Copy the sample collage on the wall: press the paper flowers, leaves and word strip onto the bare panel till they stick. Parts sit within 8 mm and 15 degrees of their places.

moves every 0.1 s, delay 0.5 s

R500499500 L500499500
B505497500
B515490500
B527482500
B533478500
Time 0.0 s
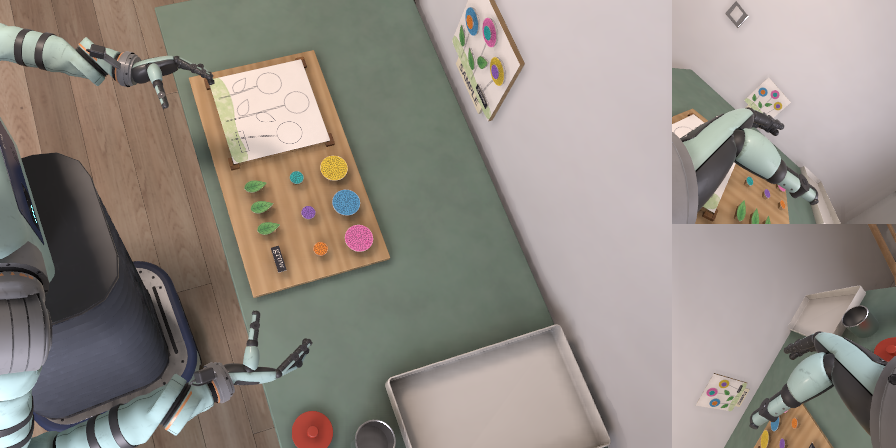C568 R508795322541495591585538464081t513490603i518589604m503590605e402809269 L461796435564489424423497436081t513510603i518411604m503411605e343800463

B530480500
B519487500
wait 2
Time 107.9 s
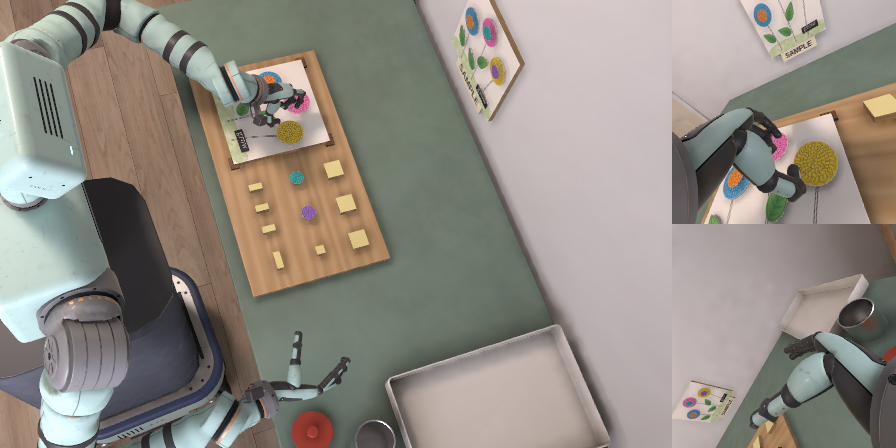C568 R526815319541495591585538464081t513490603i518589604m503590605e420826263 L510850449524595480427504431028t513489590i513433591m505464562e419803479

L501507482
L500504491499501499500
hold
L498499501499500500500
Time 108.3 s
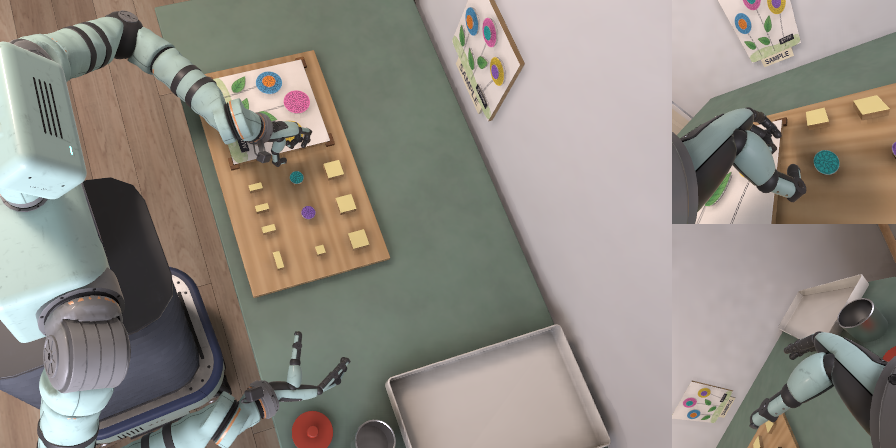C568 R526815319541495591585538464081t513490603i518589604m503590605e420826263 L514853426528592471427501431028t513489590i513433591m505464562e426812469

hold
L499499500t500498500i500503500
L500503501t501492500i501508500
L500507501i500504500
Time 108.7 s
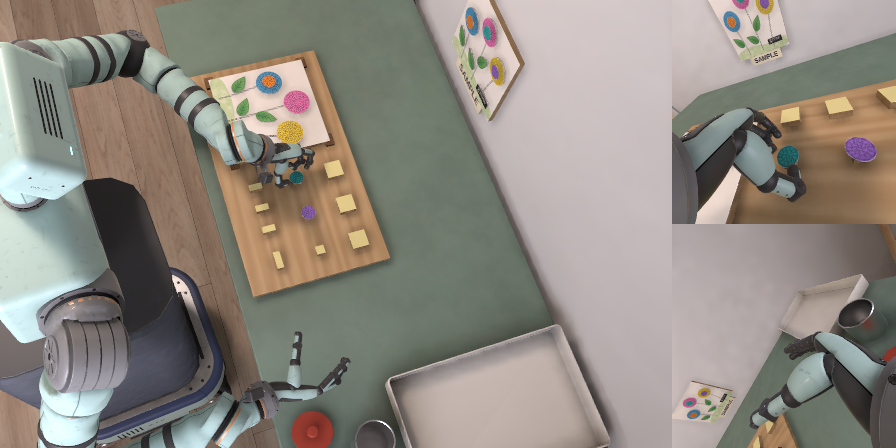C568 R526815319541495591585538464081t513490603i518589604m503590605e420826263 L515855421529591469427500432028t513489590i513433591m505464562e427815466

L499506501t500499500m500500499
L499503501t500503500i500502500m500500501
Lt501498500i501505500m500500501
L499499500500499500500t501498500
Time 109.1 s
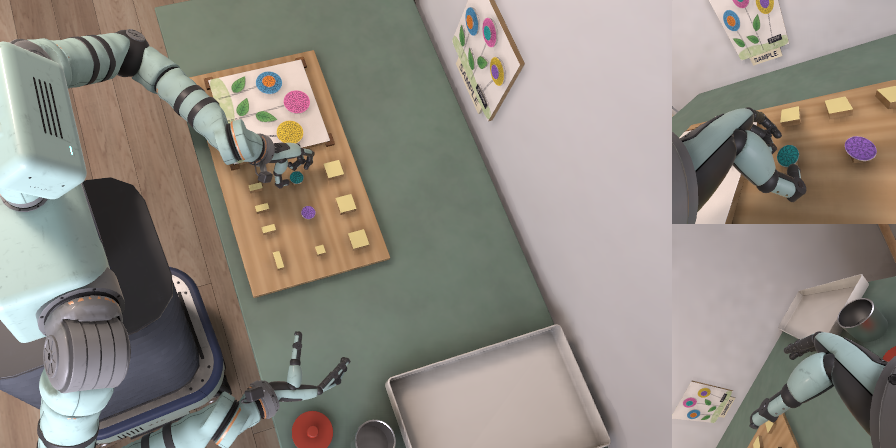C568 R526815319541495591585538464081t513490603i518589604m503590605e420826263 L515856421529590469427500432026t513488590i513434591m505464562e427815466

Lt500497500i500504500
Lt500496500i500502500
Li500499500
Lt500501500i500501500m500500499
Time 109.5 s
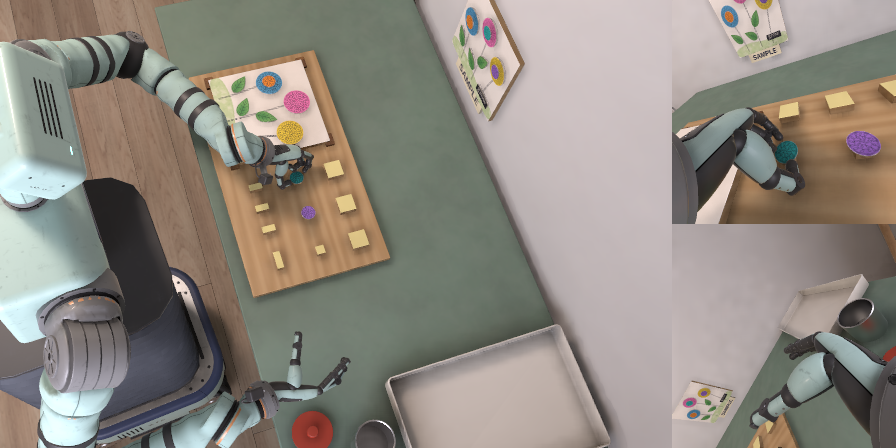C568 R526815319541495591585538464081t513490603i518589604m503590605e420826263 L515859421529591469427500432021t513485590i514439591m505464562e427816466

Lt500501499i501503499m500500498
L500499500t500500499m500500497
Li500503499
Li500502500m500500498
L499498500t500499500
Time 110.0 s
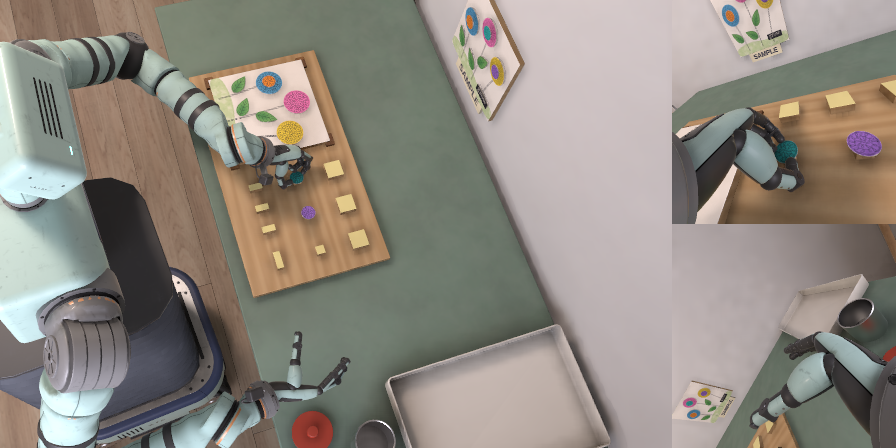C568 R525815319541495591585538464081t513490603i518589604m503590605e420826263 L515858421529591469428500431015t514480591i514442592m505464563e427816465

L499497500m500500499
Lm500500499
L499497500
L499496500
L499495500e502496503
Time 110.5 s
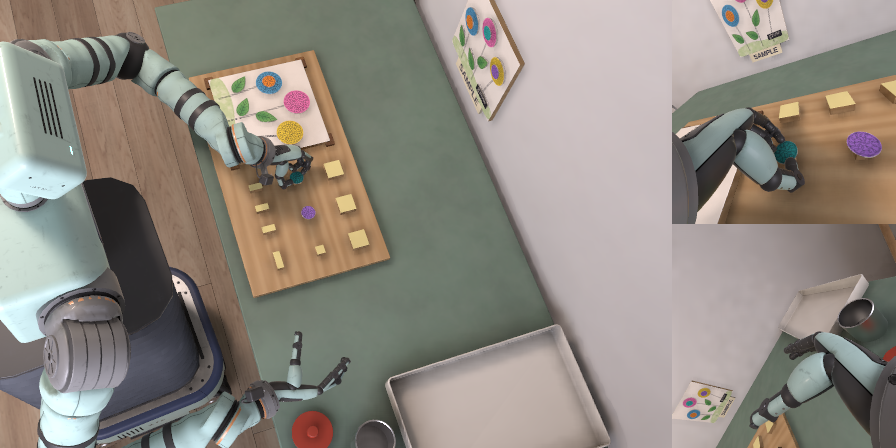C568 R526815319541495591585538464081t513490603i518589604m503590605e420826263 L515858421529591469428500431015t514481590i514443591m505463559e427816465

L499492500
L499490500
L499493500
hold
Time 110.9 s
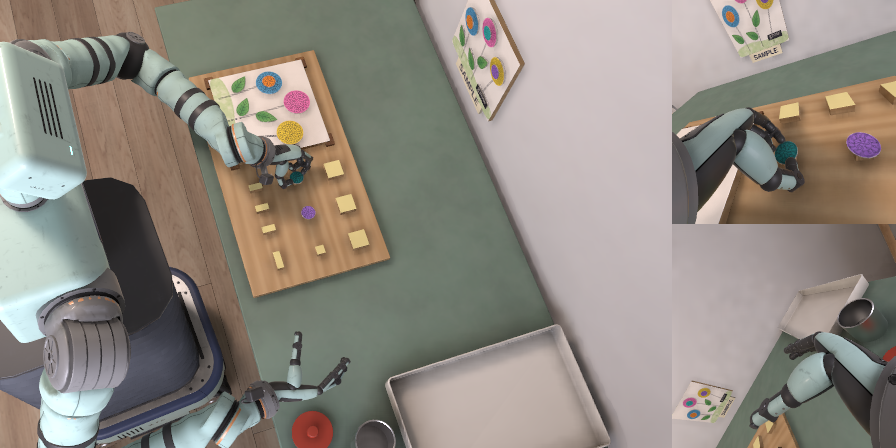C568 R526815319541495591585538464081t513490603i518589604m503590605e420826263 L515858421529591469428500431015t514481590i514443592m505463558e427816465

hold
hold
hold
hold
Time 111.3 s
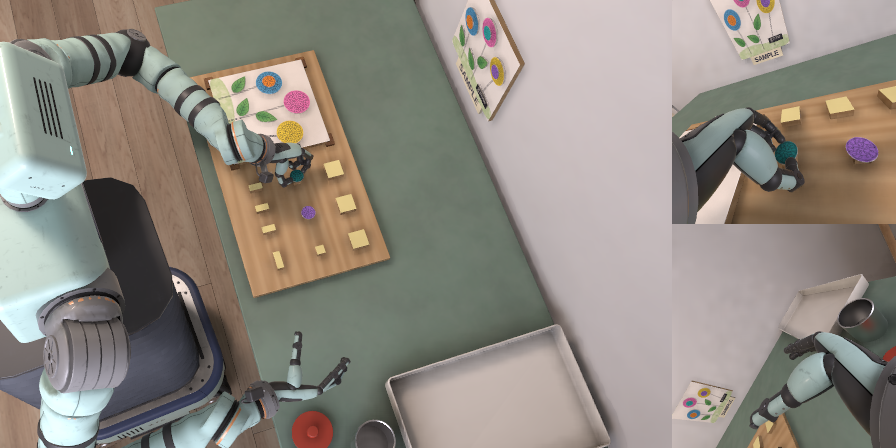C568 R526815319541495591585538464081t513490603i518589604m503590605e420826263 L515855421529591469428500431015t514481590i514443592m505463558e428814466

L499499501
L499499502
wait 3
L499496504
L499493509
L499492516500501499500
